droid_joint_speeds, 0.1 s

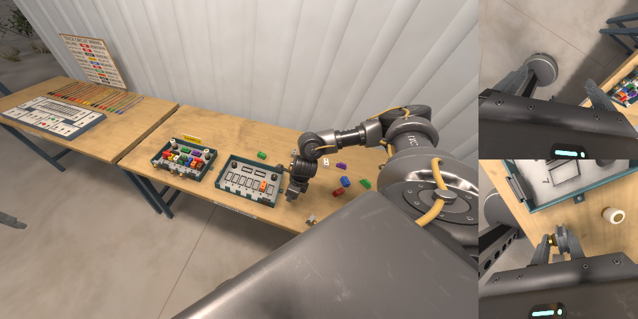R joints 67 67 -102 120 -64 -24 105, 338 -413 90, 0 0 -100, 54 -84 0, 31. L joints 132 52 -127 124 -74 19 -147, 431 370 373, 0 0 -100, 84 -54 0, 110. Torso joints 914. Base. Head -28 49. Camera 120 -38 757, 58 -31 -75, -48 -88 0

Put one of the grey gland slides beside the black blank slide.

[0.08, -0.63, 0.09, -0.16, -0.28, 0.02, 0.41, 1.00, -0.01, -0.01, 0.00, -0.02, 0.00, 0.00, -0.01, 0.00, 0.000, 0.000, 0.000, 0.00, 0.00, 0.00]
